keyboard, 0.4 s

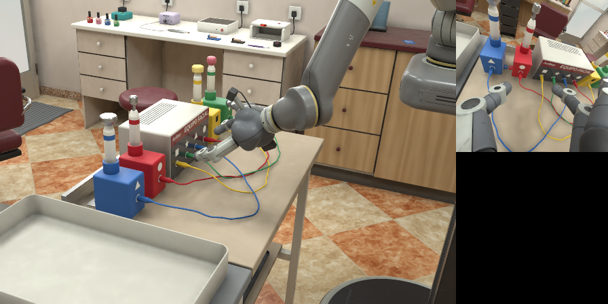R -16 477 1079, -70 53 49, 41 -27 87, 80, tips 0 -53 176, 30 124 157, 0 51 178, -30 124 157. Camera 651, 2 42 91, 100 -5 0

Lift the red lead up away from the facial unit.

esc
